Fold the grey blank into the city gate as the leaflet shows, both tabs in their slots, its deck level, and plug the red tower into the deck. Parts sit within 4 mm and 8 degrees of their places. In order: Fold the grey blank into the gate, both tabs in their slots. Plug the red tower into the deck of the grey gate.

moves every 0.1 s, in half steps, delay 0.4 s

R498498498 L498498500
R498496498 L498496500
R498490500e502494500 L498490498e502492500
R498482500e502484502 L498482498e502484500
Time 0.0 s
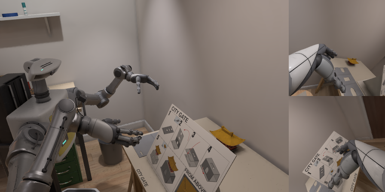C523 R476610430563538568567518428104t509490633i525612635m507613635r489613631e410621339 L498625565533547418406508466104t509510633i525388635m506387635r489387631e407667631

R498474500e500476500 L498474498e500476498
R498468498e500470500 L498466500e500468498
R496460499e500462500 L498458500e500460500
R496452499e502456502 L498452500e502454502
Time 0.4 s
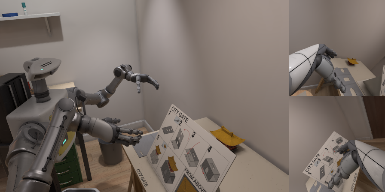C523 R476608430563538568567518428104t509490633i525612635m507613635r489613631e410619339 L498623565533547418406508466104t509510633i525388635m506387635r489387631e407665631

R498444500e504452501 L498446498e507448503
R500448500e504454501 L498448498e506452501
R498454498e502458502 L498452498e504454501
R498456498e500460500 L498454498e502456500
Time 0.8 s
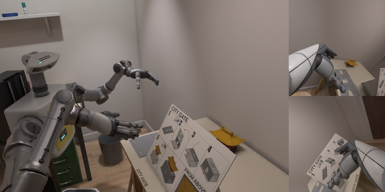C523 R476600430563538568567518428104t509490633i525612635m507613635r489613631e410611339 L498615565533547418406508466104t509510633i525388635m506387635r489387631e407657631

R498456498e500458500 L498456498e502458500
R498458500e500460500 L498458500e500460498
R498454500e502458502 L498454500e502456500
R498456498e502460500 L498454500e502458500
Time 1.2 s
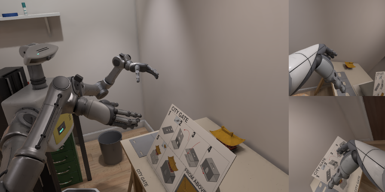C523 R476589430563538568567518428104t509490633i525612635m507613635r489613631e411601339 L498604565533547418406508466104t509510633i525388635m506387635r489387631e408647631

R498458498e500462500 L498458498e502460500
R498460498e500462500 L498460498e500462498
R498456498e500460500 L498456498e500458500
R496454501e502458500 L496452501e502456500
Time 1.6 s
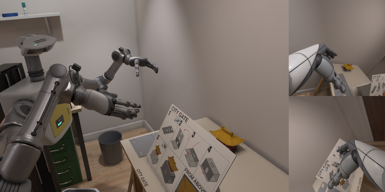C523 R476580430563538568567518428104t509490633i525612635m507613635r489613631e411592339 L498595565533547418406508466104t509510633i525388635m506387635r489387631e408637631

R496456501e502458500 L496454499e502458500
R498456498e502458500 L498456498e502458500
R498458498e500460500 L498458498e502458500
R498458498e500462500 L498458500e502460500
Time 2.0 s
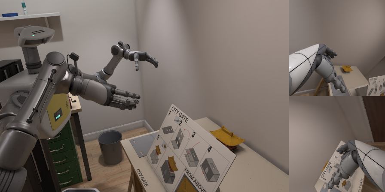C523 R476571430563538568567518428104t509490633i525612635m507613635r489613631e411583339 L498586565533547418406508466104t509510633i525388635m506387635r489387631e408628631

R498458500e502462502 L498456500e502460500
R498456500e502460502 L498454500e502456500
R498456498e500458500 L498456498e502456500
R498456498e500460500 L498458498e502458500
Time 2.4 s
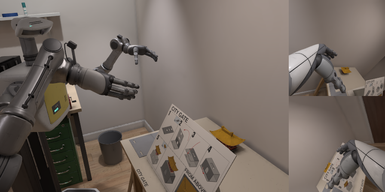C523 R476561430563538568567518428104t509490633i525612635m507613635r489613631e411574339 L498576565533547418406508466104t509510633i525388635m506387635r489387631e408620631

R496458499e502462500 L498458498e502460500
R496460499e502462500 L498458500e502460498
R498456498e500460500 L498456500e502458498
R498454500e502458500 L496454499e500456500
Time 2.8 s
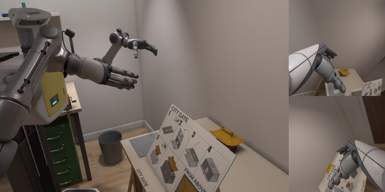C523 R476553430563538568567518428104t509490633i525612635m507613635r489613631e411565339 L498568565533547418406508466104t509510633i525388635m506387635r489387631e408610631

R498454500e502458502 L496454499e502456500
R498456498e500460500 L498456498e502458500
R498460498e500462500 L498460500e502460498
R496468499e498466498 L498466498e497466497
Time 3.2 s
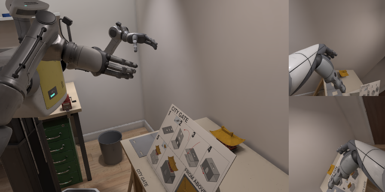C523 R476544430563538568567518428104t509490633i525612635m507613635r489613631e411556339 L498559565533547418406508466104t509510633i525388635m506387635r489387631e407601631

R496476499e498474498 L498474498e497474497
R498482498e500484500 L498484498e500484498
L498492500
R498496500 L498496500
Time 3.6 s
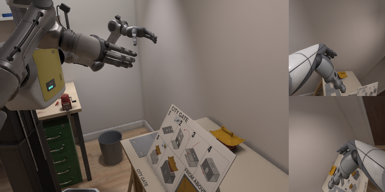C523 R476536430563538568567518428104t509490633i525612635m507613635r489613631e410547339 L498551565533547418406508466104t509510633i525388635m506387635r489387631e407593631

hold
hold
hold
B500503496
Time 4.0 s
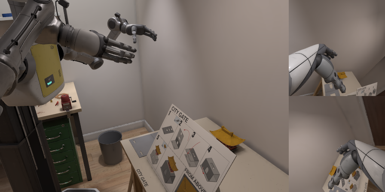C523 R476534430563538568567518428104t509490633i525612635m507613635r489613631e410545339 L498549565533547418406508466104t509510633i525388635m506387635r489387631e407591631

B502512484
B505526466
B508539450
B510547440
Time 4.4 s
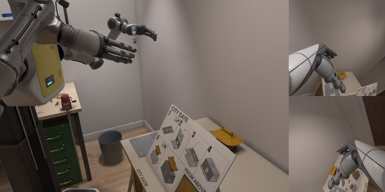C523 R476534430563538567566518427104t509490633i525612635m507613635r489613631e410545339 L498549565533547418406508467104t509510633i525388635m506387635r489387631e407591631

B511549438
B510545442
B508536452
B505523468
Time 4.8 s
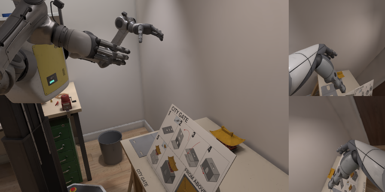C523 R471534429572538558556518419104t509490633i525612635m507613635r489613631e394545349 L511549560522547415402508479104t509510633i525388635m506387635r489387631e430591638

B502509487
hold
hold
hold
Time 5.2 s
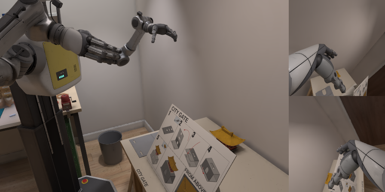C523 R467534431579538548544518412104t509490633i525612635m507613635r489613631e378545360 L525549554509547412401508494104t509510633i525388635m506387635r489387631e455591642

hold
hold
hold
hold
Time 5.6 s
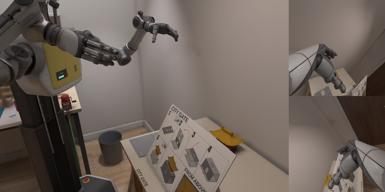C523 R466534429580538547544518412104t509490633i525612635m507613635r489613631e378545360 L524549552509547412401508494104t509510633i525388635m506387635r489387631e455591641

hold
hold
hold
Rt501505501i500504499m500501500
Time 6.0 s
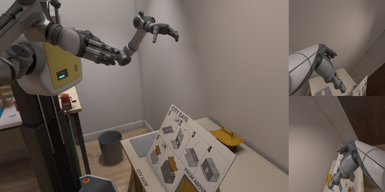C523 R467534430579538547544518412104t509490633i525612635m507613635r489613631e378545360 L525549553509547412401508494104t509510633i525388635m506387635r489387631e455591641

Rt504527505i501516493m500510499r500504499
Rt511565500i503531482m499525495r498513496
Rt517593479i504536474m499537487r495532484
Rt517585465i503525479m498539478r494532482
Rt511551469i501511489m499522485r494527479
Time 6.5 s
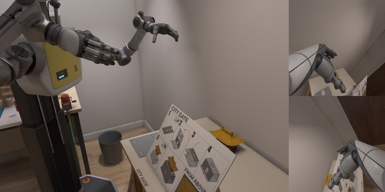C523 R467534430579538547544518412104t509493634i525614634m507613635r489613631e378545360 L525549553509547412401508494104t509510633i525388635m506387635r489387631e455591641

Ri500505494m499510491r497510492
Rt502507492i501504496m500501499
Rt500500498i502495504m500469519r501486512
Rt499493500i503486512m500410514r504435522
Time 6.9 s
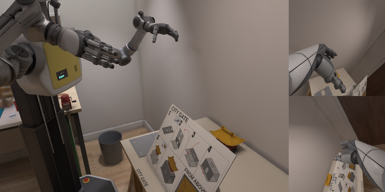C523 R466534430579538547544518412046t527591614i529649611m505657618r483647615e378545360 L525549553509547412401508494104t509510633i525388635m506387635r489387631e455591641

Rt497485502i503479516m501387470r507394490
Rt498486500i502481512m501420438r507408444
Rt498490501i501488506r504455438
Rt499494499i500496501r501493464
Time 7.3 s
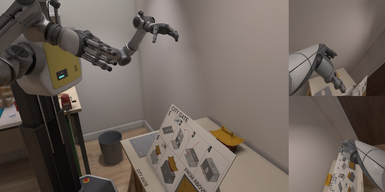C523 R466534430579538547544518412026t530602602i530647614m505642628r482644617e378545360 L525549553509547412401508494104t509510633i525388635m506387635r489387631e455591641

Rt500498497i500499500r500500491
Rt500500496i500500499r500501495
Rt500499500i500499499m501500497r500501496e491486500
Ri500502498e470462500
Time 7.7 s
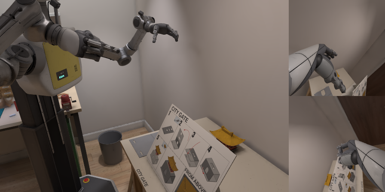C523 R466534430579538547544518412000t527587603i531620632m505542577r489540571e378545360 L525549553509547412401508494104t509510633i525388635m506387635r489387631e455591641

Rt500500501i500503498e455444502
Ri500504497m500500497e452440504
Ri501504497e460446506 Lt500498501i500502501m500502500r500502500
R498500501504498503500i501504497 L498500501496500505500t501495501i500505501m500505500r500505500
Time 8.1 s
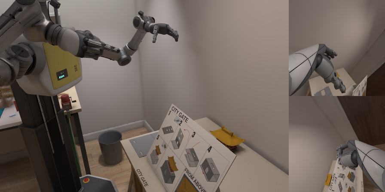C523 R467534430579538547544518412000t527585601i531615634m506542575r489540564e375541360 L525549553509547412401508494104t509510633i525388635m506387635r489387631e455591641

R499504503510496506500i501504497 L498502501489500509500t501492500i500508500m500508500r500508500
R502510503521494513500i500504497m500500497 L500506500482498517500t502491500i500508499m500510500r500510500
R505514504530492518500i500504497 L499510503472498524500t502490500m500511500r500511500
R507520508540490523500i500504497 L497512504463498532500t502490500i500506499m500511500r500511500
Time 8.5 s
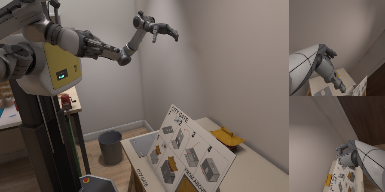C523 R466534430579538547544518412000t527585602i531615634m505543574r489540563e367531361 L524549553509547412401508494104t509509633i525389635m506389635r489388631e455591641

R507526512549490527500i501504497m501500497 L498516505456498540500t502489500i500508500m500511500r500511500
R509532516557490528500i501504497 L498520505452498545500t502489500i500510500m500511500r500510500
R511534517559492529500i501504497 L497522504450498546500t502489500i500510500m500511500r500510500
R512536518561492528500i500504497m500500498 L497522504451498548500t502490500i500510500m500511500r500511500e478554464
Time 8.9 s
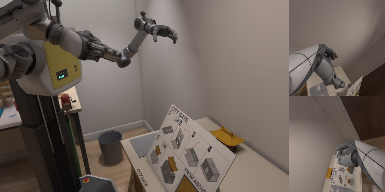C523 R467537431573537558545538419000t527585602i530615634m505543572r489540563e367536361 L525550553504533406401492493080t511497634i525399635m506401635r489401631e453598638

R509538520561494528500i500504497 L497524502452498549500t501491500i500511500m500511500r500511500e477552462
R509540520560498526500i500504497 L497524502454498549500t501491500i500511500m500511500r500511500
R507540521560500526500i501504497m500500498 L495524503454498549500t501492500i500511500m500505500r500505500
R506540524563500527500i501503497 L495526503452500549500t500498500i500504500m500504500r500504500
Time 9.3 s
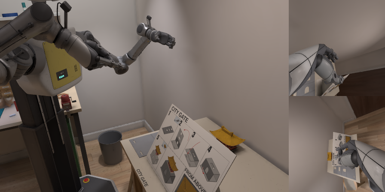C523 R470543435562523575537576446000t527585602i531615634m506543571r489540563e371549360 L525553554501498400409458500054t513483634i525412635m506415635r489414631e448609632

R509540525563502527500 L494524501452500549500t500498500i500504500
R510542526561504528500i500502498 L494524501454502549500i500501500
R508542527562504530500 L494524501454502549500t501489498i500506499m500503499
R507542528562504530500 L493524499454502548500t500499500i500501500m501500500
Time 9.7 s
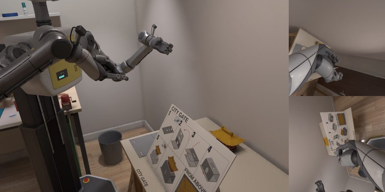C523 R472551440559499581520597487000t527585602i531615634m505543571r489540563e374568363 L525557555509466407430431519031t515473634i525425635m506426635r489425631e441619625

R508542530560506531500 L493524499452504549500t500495499i500503499m500501499
R508542530559508532500 L493522499452504549500t499504501i500498500m500499500e468534458
R507542533558508534500 L494524501452504549500i500499501e466530459
R507542533554508536500 L491524500454506549500i500498501e465526462
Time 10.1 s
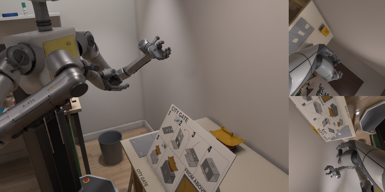C523 R474559445564476573499595532000t527585602i531619631m505543570r489540563e374587369 L525562555526441423458422546022t516468633i525429635m506429635r489427631e433626618

R507542533554508539500 L491522500454506549500
R508542535552510540500 L494520501454506549500
R510544535550510541500 L494520501451508548500
R511546537549510544500 L494520501451508548500
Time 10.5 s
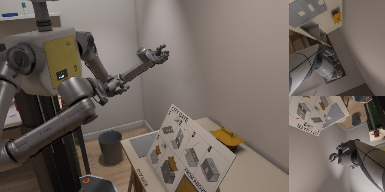C523 R477567451575464556481569570000t527585602i531619631m505543570r489540563e372604379 L525567556548432445488433573026t515470634i525428635m507428635r489427631e426633610

R511546537546508546500 L494520501451508548500
R512548539542508547500 L494520501450508546500
R512550539542508550500 L493520504451510543500
R515550540538508552500 L495520503451510543500
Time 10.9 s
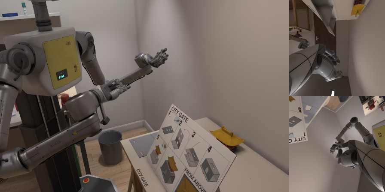C523 R480577458588471537472530591000t527585602i531619631m505543570r489540563e370614388 L524572557570437466512463592027t515471634i525428635m507428635r489427631e418637604

R516552541534508552500 L495520503451510543500
R519554542530510554500 L495520503449510544500
R520554544528510555500 L496520505448510542500
R520554544527512553500 L497520506448512542500
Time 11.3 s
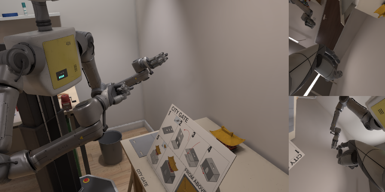C523 R484589465597495525474489596000t527585602i531619631m505543570r489540563e372616390 L524577558587455480524504597027t515471634i525428635m507428635r489427631e411639599

R521556543526514554500e597426465 L498522508448512542500
R522558545525518553500e597444485 L498522508445512542500
R522562545525522553500 L498522508444512543500
R522562545525524550500 L498522508443512541500
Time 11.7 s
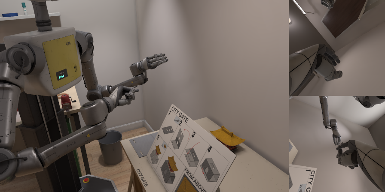C523 R488602475594528521492460591000t527585602i531619631m505543570r489540563e385605382 L524583559597480486523547585027t515471634i525428635m507428635r489427631e405640596

R522562545525526550500 L499526510444510540500
R526564547524530548500 L499528510444510540500
R527566549525534545500 L500526512443512538500
R528568551526538543500e541552578 L500526512443512538500
